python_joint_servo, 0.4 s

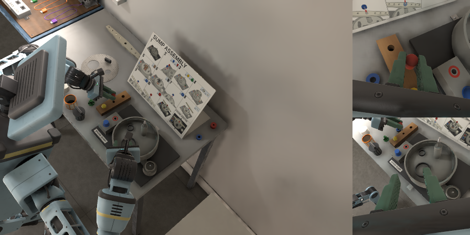R joints 120 99 -54 130 -51 68 -17, 371 -314 1117, 45 62 -64, 81 -58 1, 38. L joints 97 26 -67 117 -138 75 44, 544 -8 930, 59 -46 -66, -62 -78 -1, 18. Torso joints 355. Base. Camera 19 -796 2271, 43 32 -84, 74 -67 12
right.servo_j([2.099, 1.728, -0.947, 2.270, -0.891, 1.184, -0.302])
right.gripper.move(0.038)
left.servo_j([1.688, 0.455, -1.163, 2.043, -2.416, 1.308, 0.765])
left.gripper.move(0.018)
torso.move(0.355)
base.move(0.000, 0.000, 0.000)

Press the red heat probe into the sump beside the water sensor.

right.servo_j([2.100, 1.726, -0.945, 2.271, -0.892, 1.185, -0.299])
left.servo_j([1.719, 0.291, -1.199, 2.053, -2.432, 1.373, 0.803])
left.gripper.move(0.000)
